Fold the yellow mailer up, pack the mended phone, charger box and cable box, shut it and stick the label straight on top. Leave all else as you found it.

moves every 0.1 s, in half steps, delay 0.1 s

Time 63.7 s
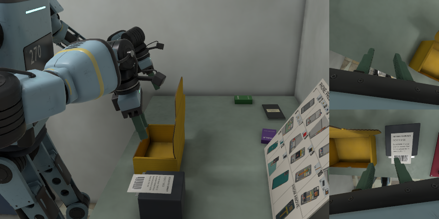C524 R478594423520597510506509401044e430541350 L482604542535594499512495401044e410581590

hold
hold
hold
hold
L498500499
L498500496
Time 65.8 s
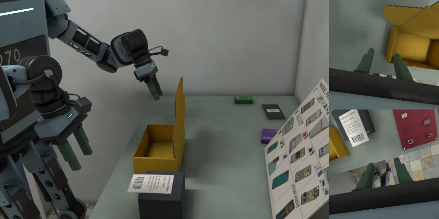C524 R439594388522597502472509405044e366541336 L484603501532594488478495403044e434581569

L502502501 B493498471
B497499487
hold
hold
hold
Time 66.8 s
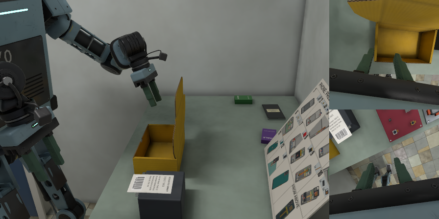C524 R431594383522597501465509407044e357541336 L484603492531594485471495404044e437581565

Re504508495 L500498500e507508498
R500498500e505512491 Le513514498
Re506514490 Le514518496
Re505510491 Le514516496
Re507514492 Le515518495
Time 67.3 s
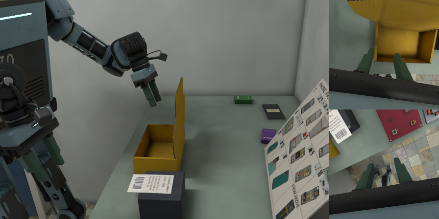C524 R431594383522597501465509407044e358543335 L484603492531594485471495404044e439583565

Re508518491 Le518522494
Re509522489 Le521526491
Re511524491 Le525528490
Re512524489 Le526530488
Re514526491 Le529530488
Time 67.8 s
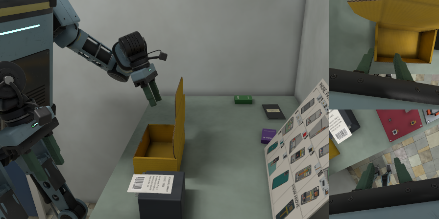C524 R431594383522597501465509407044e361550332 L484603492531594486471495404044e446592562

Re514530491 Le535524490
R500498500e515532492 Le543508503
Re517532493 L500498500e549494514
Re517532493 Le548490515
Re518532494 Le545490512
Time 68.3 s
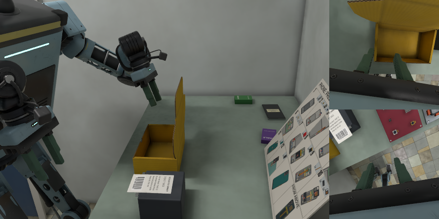C524 R431594383522597501465509407044e366559330 L484602492532594486471495404044e457594563

Re518530494 L500500500e540490511
R499500502e517532496 Le535492509
Re518530497 Le530490508
Re518526497 Le527490508
Re518526497 L499500502e526494504
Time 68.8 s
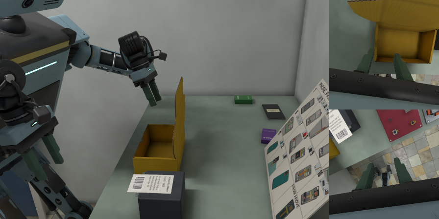C524 R430594383523597500465509407044e370566329 L484602492532594485471495404044e465591566

Re518528497 Le523498501
Re518528500 L500500500e521498500
Re518526500 Le518498500
Re517524499 Le517500499
Re518524500 Le515500497
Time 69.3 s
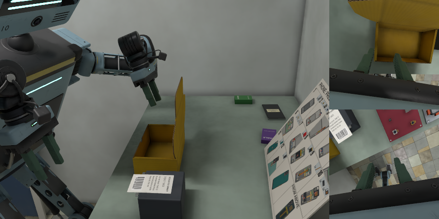C524 R430594383522597500465509407044e375573329 L483602492532594485471495404044e471590566

Re518524500 Le514500499
Re517522502 Le513500498
Re516520500 L500502500e511502499
R500500500e516520500 Le511500499
Re518522500 Le511502499
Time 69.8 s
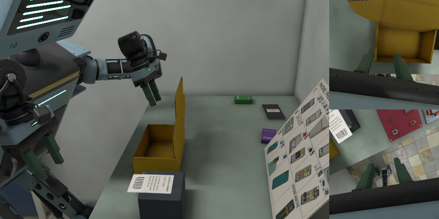C524 R431594383523597500465509407044e380579329 L484602492532594485471495405044e475591566

Re520522501 Le511502496
Re517518502 Le511502496
R499502502e513514501 Le510504495
Re508510499 Le508504497
Re506506500 L500502500500498500500e507502498
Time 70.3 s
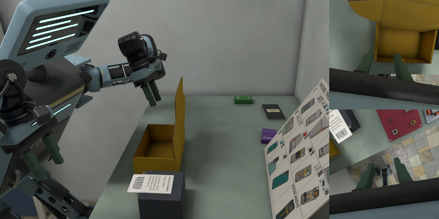C524 R430594383522597500464508407044e385584329 L484603492532594485471495405044e478591565

Re503504500 Le505502497
Re500502500 Le504502498
Re500502500 Le503502500
Re500504500 Le503504500
Re500502500 Le503504500
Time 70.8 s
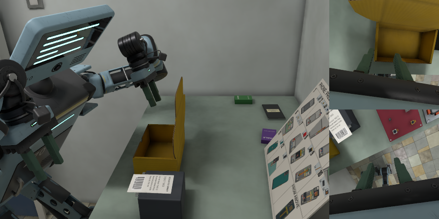C524 R430594383522597500464508407044e386585329 L484603492532594486471495404044e480592564

Re498502499 L500502500e502502501
R500502500e498502499 L500502500e502502501
hold
hold
hold
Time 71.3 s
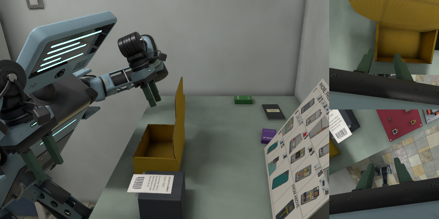C524 R430594383522597500464508407044e386585330 L484603492532594486471495404044e480592564

hold
L516502543500496494460e467490556
L530504587499490486460e432494605
L534504607499488483461e422510608
L536502602499488483500
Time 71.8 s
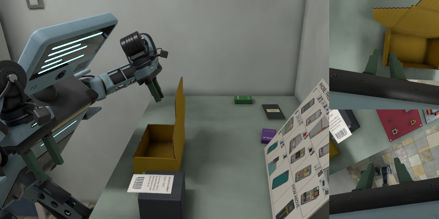C524 R431594383522597500464508407044e386585330 L488603504539591487476497403017e473591575

L539504595499488483500
L543506591500490484500
L552508580500490484500
L564512566499490486500
L577516551501492487500
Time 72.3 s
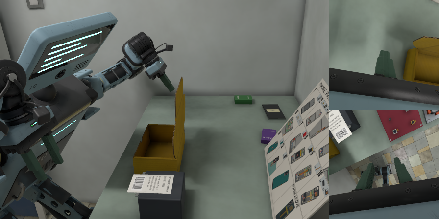C524 R430594383522597500464508407044e386585330 L502605531554584491486499401000e448597598

L585518539501492487500
L593522528499492489500
L601524518499492489500
L606524515501494490500
L604524514501494490500
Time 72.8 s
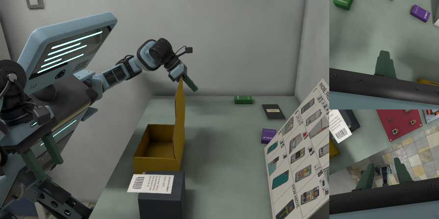C524 R430594383522597500464508407044e386585330 L525610539562578495493500400000e448599598

L603524513498494490500e535506478
L604524514498494490500
L604522514499494489500
L603526513499494489500
L603524513499494489500
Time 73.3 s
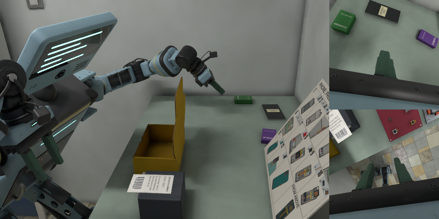C524 R430594383522597500464508407044e386585330 L554617544569573499498500400000e458602591

L599522511501494490500
L596526509499494492500
L591528505498496493500e543510450
L588532502e547504443
L584534498
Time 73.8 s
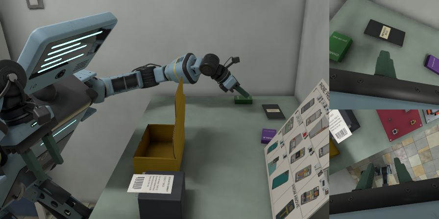C524 R430594383522597500464508407044e386585330 L580625548573568502502500400000e470606579

L581534496
L575532496
L546520495501498498500
L517506493
hold
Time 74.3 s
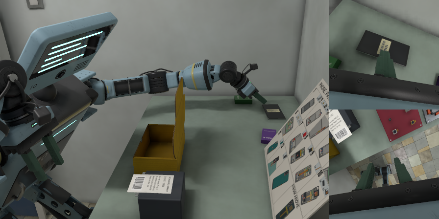C524 R431594383522597500464508407044e386585330 L597633548574568503503501400000e482607562

L500498494498500499500
L501500496
L503504497
L519522493
L538544490
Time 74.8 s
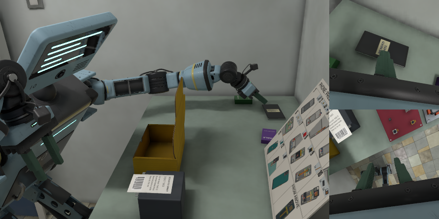C524 R430594383522597500464508407044e386585330 L598633548574567502503500400000e482607561

L532548491
L510538495
L480520501
L457510500
L446512501
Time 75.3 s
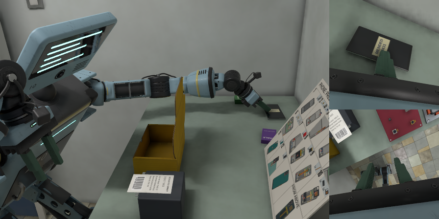C524 R430594383522597500464508407044e386585330 L600641546575567502503500400000e484610555

L436512497e459504578
L426502497
L419500499
L420502497
L420504497
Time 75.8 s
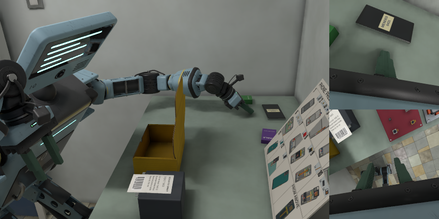C524 R430594383522597500464508407044e386585330 L579642545575566503503500400000e469612580

L422502498
L422500498
L420500497
L420502497500502503500
L428498498499500504500
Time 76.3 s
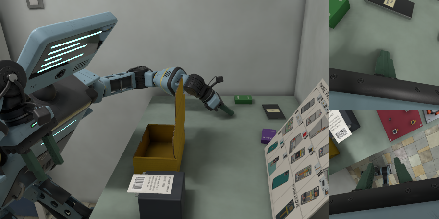C524 R430594383522597500464508407044e386585329 L558642545575567502503500400000e457609592

L452478501498500517500
L476456500499500528500
L487446497498500533500
L489450498499500531500
L493468499500500518500e524486481
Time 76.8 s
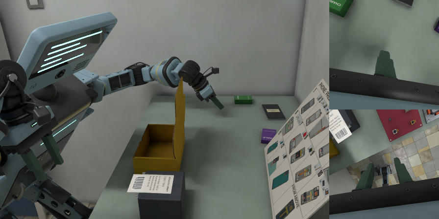C524 R430594383522597500464508407044e386585330 L550633544560580501503500400000e457606592

L497490500499500507500
hold
hold
L547504501501500493500
L592508503502500486500
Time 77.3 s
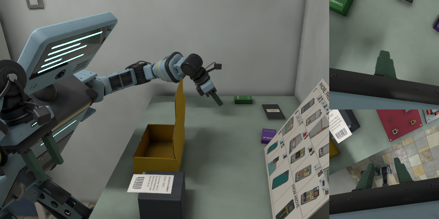C524 R430594383522597500464508407044e386585330 L550630545555583501503499400000e460604590

L608514504502500483500
L610512505500500482500
L610508505500500482500
L608508504502500483500e544506437
L602508504502500483500e546502432
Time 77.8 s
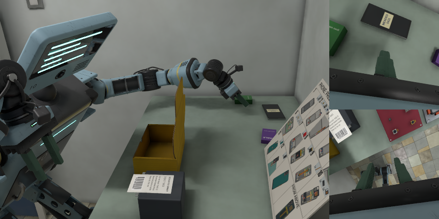C524 R430594383522597500464508407044e386585330 L583634546568573502503500400000e475609573

L597508505502500483500e544502425
L580514503501500487500e539500425
L560518501
L548520502501498496500
L530526502
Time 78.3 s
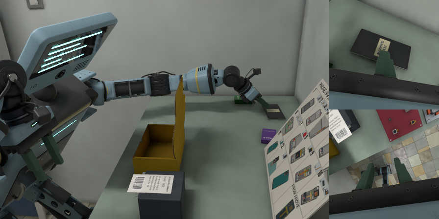C524 R430594383522597500464508407044e386585330 L602638547573568501502500400000e484608556

L513530501
L504522501
hold
hold
hold
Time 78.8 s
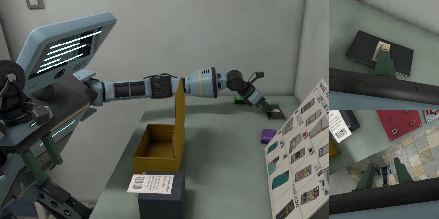C524 R430594383522597500464508407044e386585330 L604642547575566502503500400000e486608548

L495518503
L490518502
L485518503
L480518501
L485518503
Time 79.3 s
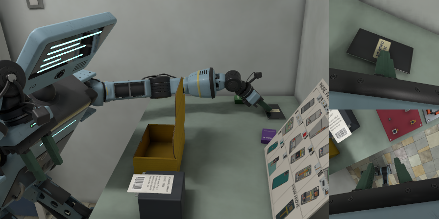C524 R430594383522597500464508407044e386585330 L602641547575566502503500400000e484611555

hold
hold
hold
L500486497500514506540
L500458494502526504540
L500458494500520500540
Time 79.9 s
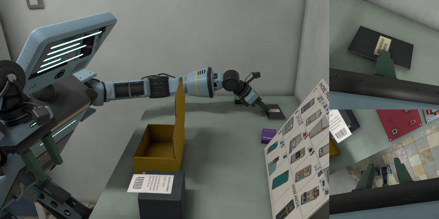C524 R431594383522597500464508407044e386585330 L601639546574567497496500400009e484609556

L498482499500508500540
L500498500500502500540
L500502500500500500540
L499502502499500502539
L500500500
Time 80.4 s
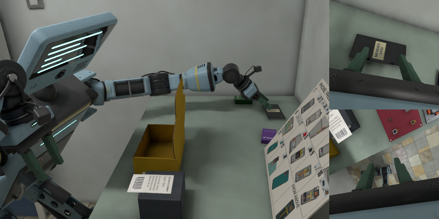C524 R431594383522597500464508407044e386585330 L601635546574567492490500401074e484608557

hold
hold
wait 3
L500500503
hold
hold
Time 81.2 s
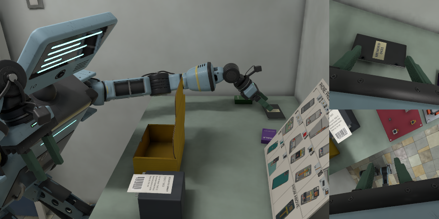C524 R430594383522597500464508407044e386585330 L601635546573568492489500401098e484608556

hold
B503502499
B509509495
B517517491
L504506501500498500500 B524523488
B525525487
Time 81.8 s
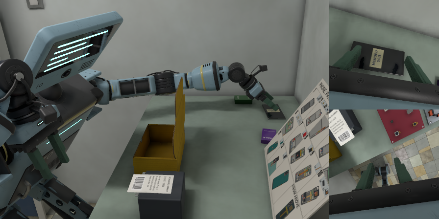C524 R435594385523597500463508408044e389585331 L608635545573567491488500401098e490607557

B522521489
B514513493
hold
hold
hold
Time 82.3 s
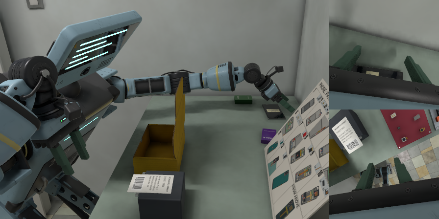C524 R443594387522598499460508409044e396585336 L621635542573567489486500401098e505608558

hold
hold
hold
hold
L500520516500496500500
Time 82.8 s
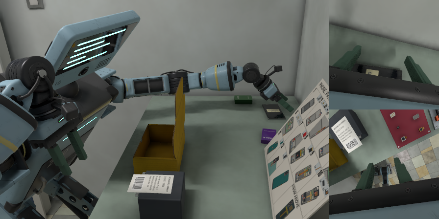C524 R443594387522597499460508409044e396585335 L620635542573567489486500401098e504608557

L502538528500492500500
L502540523500494500500
L498528506
L486516498
L473504498
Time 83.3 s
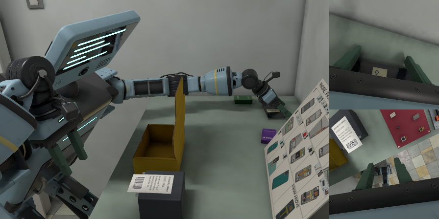C524 R443594387522597499460508409044e396585335 L619643546574567492490500401098e503612561

L452502501
L435502499
L428504498
L426504497
L428504498
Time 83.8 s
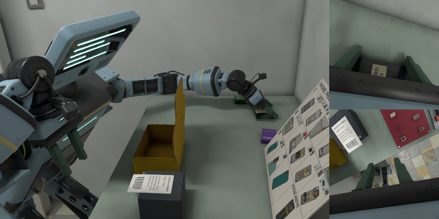C524 R443594387522597499460508409044e396585335 L602643545574566493490500401098e491614580

L428504498
L428504498e455484551
L428504498e457480547
L428504498e459478541
L430504498
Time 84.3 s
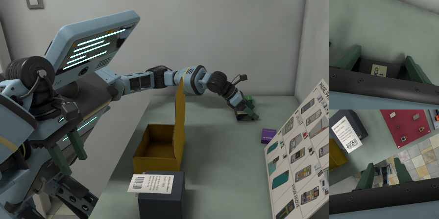C524 R443594387522597499460508409044e396585335 L582643545575566493490500401098e479610594

L430504498
L435502499
L464488498499500504500
L497474500500500506500
L508470499502502507500
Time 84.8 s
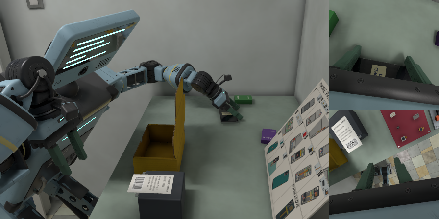C524 R443594387522597499460508409044e396585335 L570641544574567493490500400098e472606600

L503474500501504508500
L498480499502508507500
L496486499505512507500
L494490500506516508500
L494490500509520508500
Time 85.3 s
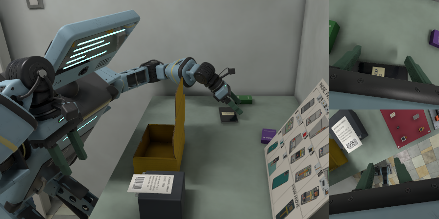C524 R443594387522597499460508409044e396585335 L570635544567573489481502402098e473605599

L492490501509526508500
L489490501511532509500
L487492502511530509500
L489494501509528508500
L490494499508526507500
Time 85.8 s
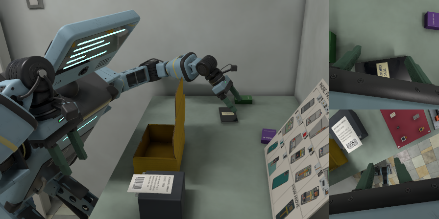C524 R443594387522597499460508409044e396585335 L567633544556580479454509411098e473604599

L492496501509522505500
L492498501509522505500
L492498501508522507500
L492498501508522507500
L492498501508522507500
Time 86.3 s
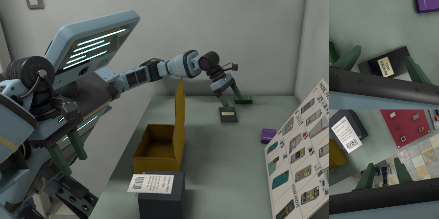C524 R443594387522597499460508409044e396585335 L564632544546585474436512424098e475605598

L493498502508522507500
L493500502508522507500
L492502501509522505500
L493502499509522505500
L493502499508522507500
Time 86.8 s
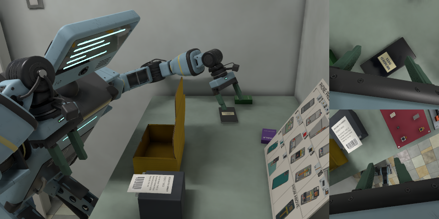C524 R443594387522597499460508409044e396585335 L562632545536589472421513439098e477605596

L493502502508522507500
L493504502508522507500e509494492
L494504500508522507500
L494504500509522505500
L494508500509522505500
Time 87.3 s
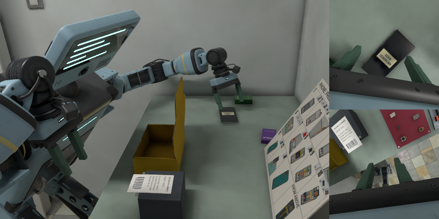C524 R443594387522597499460508409044e396585335 L561632545524593472410511459098e480605593

L494508500508522507500
L494506500508522507500
L494506500508522507500
L494508500508524507500
L493508502509522505500
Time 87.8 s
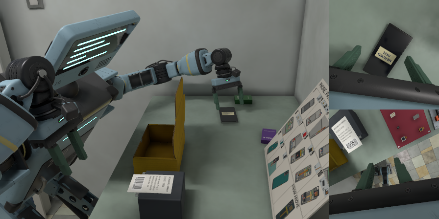C524 R443594387522597499460508409044e396585335 L559635545511596475402507483098e485605589

L494508500509522505500
L496506502508522507500
L496506502508522507500
L494508500509522505500
L494508500509520505500
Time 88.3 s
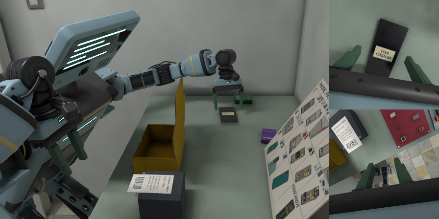C524 R443594387522597499460508409044e396585335 L557636545502598480400503502098e488606586

L496504502505514504500
hold
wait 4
L501500498
hold
L498500499
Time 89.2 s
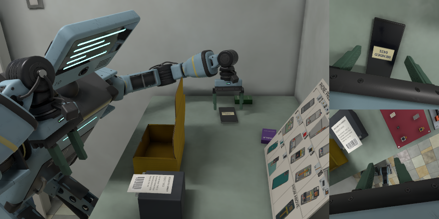C524 R443594387522597499460508409044e396585335 L557637545498598483401500511098e490606584

hold
hold
L501516498
L501532496500498500500
L501538496
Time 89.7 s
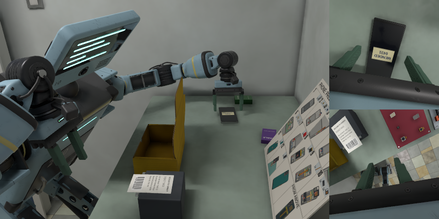C524 R443594387522597499460508409044e396585335 L557641545498598483400500510098e489607584

L500534497500498500500
L498522499
hold
hold
L500506500500500500460
